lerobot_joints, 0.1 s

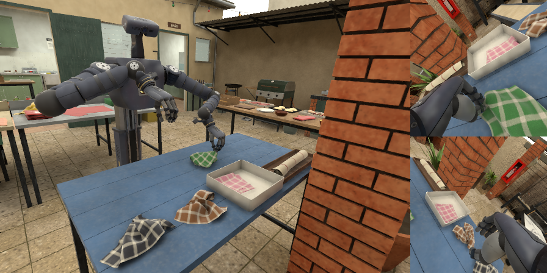R joints 60 58 -47 130 56 -81 45, 496 -193 324, 13 4 -99, 95 28 14, 37, tips 15 21 124, 21 73 125, 4 73 125, -13 73 121, -27 76 109. L joints 53 49 -82 116 21 -71 78, 501 170 83, 3 0 -100, -100 -3 -3, 0, tips 16 -36 124, 22 -51 126, 5 -49 126, -12 -47 122, -27 -49 110. Torso joints 763. Base. Camera 1105 -740 529, -57 75 -32, 79 62 4
{"right_j1.pos": 60.4, "right_j2.pos": 57.9, "right_j3.pos": -47.1, "right_j4.pos": 129.8, "right_j5.pos": 55.9, "right_j6.pos": -81.4, "right_j7.pos": 44.8, "right_grip.pos": 39, "right_thumb_x.pos": 15.4, "right_thumb_y.pos": 20.6, "right_thumb_z.pos": 124.3, "right_index_x.pos": 21.0, "right_index_y.pos": 73.0, "right_index_z.pos": 125.2, "right_middle_x.pos": 3.9, "right_middle_y.pos": 72.9, "right_middle_z.pos": 125.1, "right_ring_x.pos": -12.7, "right_ring_y.pos": 73.4, "right_ring_z.pos": 121.3, "right_little_x.pos": -27.3, "right_little_y.pos": 75.5, "right_little_z.pos": 108.9, "left_j1.pos": 52.5, "left_j2.pos": 48.5, "left_j3.pos": -81.6, "left_j4.pos": 115.9, "left_j5.pos": 21.0, "left_j6.pos": -71.2, "left_j7.pos": 78.0, "left_grip.pos": 0, "left_thumb_x.pos": 15.7, "left_thumb_y.pos": -35.6, "left_thumb_z.pos": 124.0, "left_index_x.pos": 21.8, "left_index_y.pos": -50.9, "left_index_z.pos": 125.8, "left_middle_x.pos": 5.3, "left_middle_y.pos": -48.8, "left_middle_z.pos": 126.2, "left_ring_x.pos": -12.5, "left_ring_y.pos": -46.8, "left_ring_z.pos": 121.6, "left_little_x.pos": -27.4, "left_little_y.pos": -49.0, "left_little_z.pos": 109.6, "t1.pos": 763.3, "forward.pos": 0.0, "left.pos": 0.0, "turn_left.pos": 0.0}

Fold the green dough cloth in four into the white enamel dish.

{"right_j1.pos": 60.6, "right_j2.pos": 57.8, "right_j3.pos": -47.0, "right_j4.pos": 129.8, "right_j5.pos": 56.1, "right_j6.pos": -81.6, "right_j7.pos": 44.8, "right_grip.pos": 39, "right_thumb_x.pos": 15.3, "right_thumb_y.pos": 20.7, "right_thumb_z.pos": 124.3, "right_index_x.pos": 20.6, "right_index_y.pos": 73.4, "right_index_z.pos": 125.2, "right_middle_x.pos": 3.9, "right_middle_y.pos": 72.8, "right_middle_z.pos": 125.2, "right_ring_x.pos": -12.9, "right_ring_y.pos": 72.8, "right_ring_z.pos": 121.2, "right_little_x.pos": -27.1, "right_little_y.pos": 75.7, "right_little_z.pos": 109.7, "left_j1.pos": 52.1, "left_j2.pos": 49.3, "left_j3.pos": -82.9, "left_j4.pos": 111.2, "left_j5.pos": 19.8, "left_j6.pos": -65.5, "left_j7.pos": 78.1, "left_grip.pos": 0, "left_thumb_x.pos": 19.9, "left_thumb_y.pos": -73.7, "left_thumb_z.pos": 103.3, "left_index_x.pos": 18.1, "left_index_y.pos": -27.1, "left_index_z.pos": 113.5, "left_middle_x.pos": 5.0, "left_middle_y.pos": -36.0, "left_middle_z.pos": 118.4, "left_ring_x.pos": -12.4, "left_ring_y.pos": -47.5, "left_ring_z.pos": 121.5, "left_little_x.pos": -27.4, "left_little_y.pos": -49.0, "left_little_z.pos": 109.6, "t1.pos": 761.9, "forward.pos": -0.1, "left.pos": 0.0, "turn_left.pos": 0.0}
